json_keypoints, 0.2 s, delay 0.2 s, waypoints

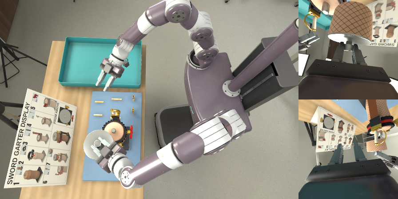R 566 -83 1082, 58 58 -57, -71 70 0, 34. L 595 189 1138, 54 -62 -57, 76 65 0, 29. Base. Camera 464 315 1942, -11 -33 -94, -99 16 6
{"right": {"points": [496.9, -152.6, 1150.8, 585.5, -102.0, 1082.1, 546.8, -63.7, 1081.8]}, "left": {"points": [530.9, 263.3, 1206.2, 613.8, 204.8, 1137.7, 576.9, 173.0, 1137.5]}, "base": [0.0, 0.0, 0.000]}

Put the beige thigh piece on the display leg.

{"right": {"points": [497.6, -153.2, 1150.1, 585.9, -101.7, 1081.7, 547.1, -63.6, 1081.9]}, "left": {"points": [501.6, 227.8, 1211.6, 579.7, 165.0, 1142.8, 549.9, 139.8, 1143.0]}, "base": [-0.2, 0.3, 0.000]}
